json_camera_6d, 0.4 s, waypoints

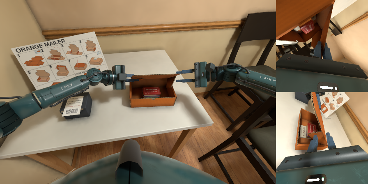R 202 -75 585, -86 1 51, -2 -100 -1, 29. L -8 -71 605, 86 -4 52, -3 -100 -3, 8. Base. Head -3 46. Camera 528, 0 -70 -72
{"right": {"position": [0.202, -0.075, 0.585], "rotation": [-0.509, 0.021, -0.860, -0.021, -1.000, -0.011], "gripper": 0.029}, "left": {"position": [-0.008, -0.071, 0.605], "rotation": [-0.517, -0.007, 0.856, -0.032, -0.999, -0.028], "gripper": 0.008}, "base": [0.000, 0.000, 0.000], "head": [-0.051, 0.798]}

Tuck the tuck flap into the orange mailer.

{"right": {"position": [0.202, -0.117, 0.551], "rotation": [-0.750, 0.021, -0.661, -0.020, -1.000, -0.008], "gripper": 0.044}, "left": {"position": [-0.009, -0.068, 0.609], "rotation": [-0.521, 0.003, 0.854, -0.035, -0.999, -0.018], "gripper": 0.006}, "base": [0.000, 0.000, 0.000], "head": [-0.050, 0.798]}
